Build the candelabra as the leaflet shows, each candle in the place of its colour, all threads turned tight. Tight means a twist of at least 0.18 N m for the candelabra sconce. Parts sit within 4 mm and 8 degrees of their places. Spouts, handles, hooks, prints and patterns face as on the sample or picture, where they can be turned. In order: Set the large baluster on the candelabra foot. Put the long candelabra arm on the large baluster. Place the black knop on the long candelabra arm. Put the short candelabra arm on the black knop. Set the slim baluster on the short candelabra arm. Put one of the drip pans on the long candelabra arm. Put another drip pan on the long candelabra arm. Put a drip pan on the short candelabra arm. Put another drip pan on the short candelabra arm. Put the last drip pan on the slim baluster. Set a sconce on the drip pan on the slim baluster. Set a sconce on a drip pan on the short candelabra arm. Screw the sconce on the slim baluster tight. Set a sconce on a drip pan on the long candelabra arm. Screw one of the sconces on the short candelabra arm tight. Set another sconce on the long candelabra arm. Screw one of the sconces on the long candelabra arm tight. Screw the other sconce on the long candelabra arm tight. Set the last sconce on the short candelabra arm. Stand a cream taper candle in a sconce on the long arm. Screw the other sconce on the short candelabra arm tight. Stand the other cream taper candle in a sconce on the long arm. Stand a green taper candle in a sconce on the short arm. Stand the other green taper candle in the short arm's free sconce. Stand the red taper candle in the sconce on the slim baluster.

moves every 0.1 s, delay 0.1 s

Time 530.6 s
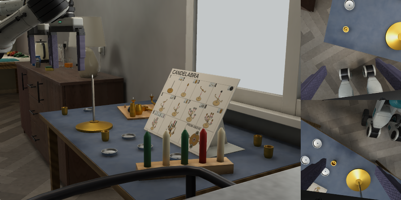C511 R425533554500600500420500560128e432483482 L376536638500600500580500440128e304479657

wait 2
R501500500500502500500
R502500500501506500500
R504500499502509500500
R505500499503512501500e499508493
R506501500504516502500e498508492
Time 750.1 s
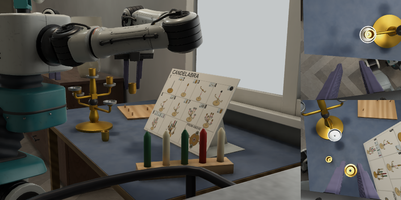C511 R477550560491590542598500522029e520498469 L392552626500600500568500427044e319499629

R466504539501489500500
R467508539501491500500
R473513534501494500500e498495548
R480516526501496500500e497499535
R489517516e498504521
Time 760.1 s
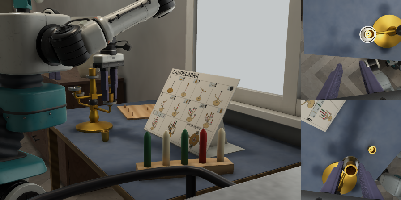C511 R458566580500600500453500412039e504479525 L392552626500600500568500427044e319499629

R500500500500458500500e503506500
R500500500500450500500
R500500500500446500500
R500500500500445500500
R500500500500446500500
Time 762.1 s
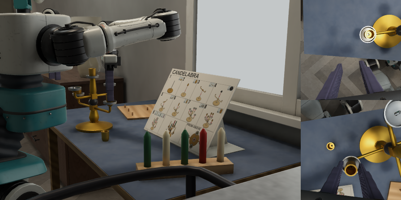C511 R458566580500600500458500591039e510497526 L392552626500600500568500427044e319499629

R500500500500446500500
R500500500500445499500
R500500500500445499500
R499500500500446500500
R500500500500446500500
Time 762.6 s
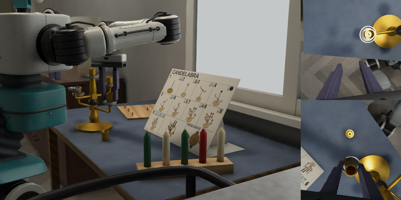C511 R458566580500600500400500510039e510500527 L392552626500600500568500427044e319499629

R501500500500447500500e500502500
R500500500500454500500
R500500500500464500461
R500500500500477500500
R500500500500489500500
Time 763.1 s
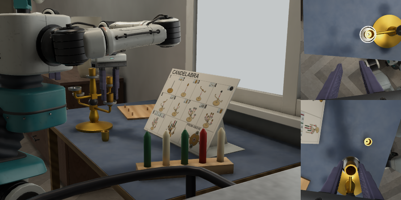C511 R458566580499600500421499438031e510501527 L392552626500600500568500427044e319499629

hold
hold
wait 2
R500500500500515499500
R500500500500531500500
R500500500500543500500
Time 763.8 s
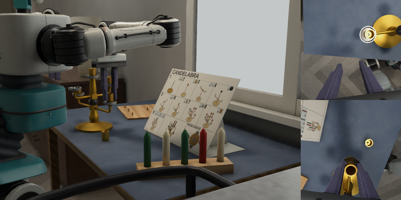C511 R458566580500600500414500449029e510501527 L392552626500600500568500427044e319499629

R500500500500550500500e499493500
R500500500500553500500
R500500500500554500500
R500500500500555500500
R500500500500555500500
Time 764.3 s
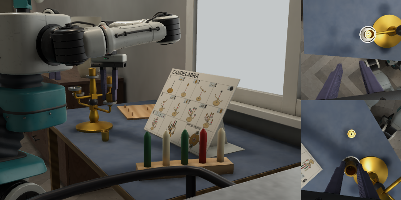C511 R458566580500600500409500542029e510499527 L392552626500600500568500427044e319499629

R500500500500554500500e499492499
R500500500500554500500
R500500500500555500500
R500500500500555500500
R500500500500554500500
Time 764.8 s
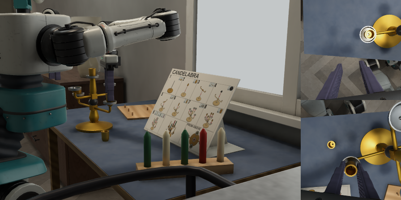C511 R458566580500600500491500600029e509495526 L392552626500600500568500427044e319499629

R500500500500554500500e499492499
R500500500500555501500
R500500500500555501500
R500500500500554500500
R500500500500554500500e498490499
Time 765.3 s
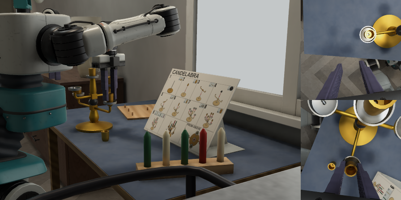C511 R458566581500600500582500558029e509492526 L392552626500600500568500427044e319499629

R500500500500555500500
R500500499500555500500
R500500499500554500500
R500500500500554500500
R500500500500554500500e496490500
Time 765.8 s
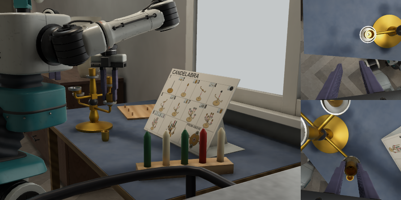C511 R458566581500600500591500459029e508488526 L392552626500600500568500427044e319499629

R500500500500554500500
R500500500500555501500
R500500500500555501500
R500500500500554500500e495487499
R500500500500553500500
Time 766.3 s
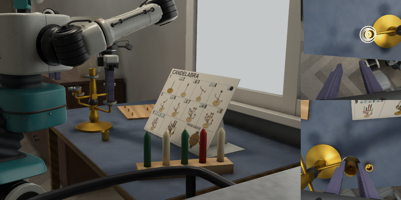C511 R458567580500600500510500401029e506482525 L392552626500600500568500427044e319499629

R500500500500546500500
R500500500500536500510
R500500500500523500500
hold
R500500500500489500500
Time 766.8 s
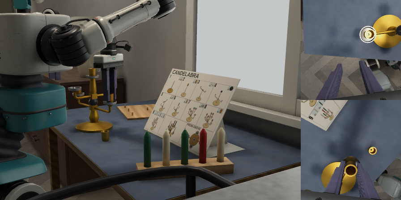C511 R458567580500600500446500416039e504479525 L392552626500600500568500427044e319499629

R500500500500471500500
R500500500500458500500
R500500500500450500500
R500500500500447500500
R500500500500446500500e503508501
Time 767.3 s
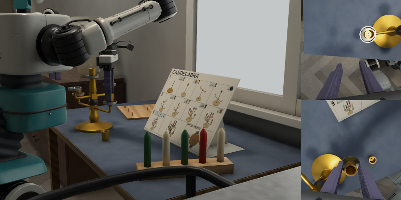C511 R458566580500600500512500401039e506484525 L392552626500600500568500427044e319499629

R500500500500445500500
R500500500501445500500
R500501500501446500500
R500500500500446500500
R500500500500446500500e501505501
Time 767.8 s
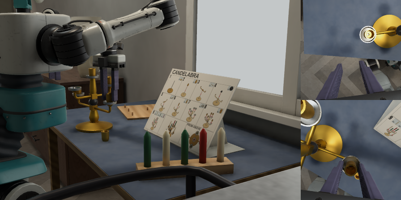C511 R458567580500600500592500461039e508489526 L392552626500600500568500427044e319499629

R500500500500446500500
R500500500500445500500
R500500500500445500500
R500500500500446500500
R500500500500446500500
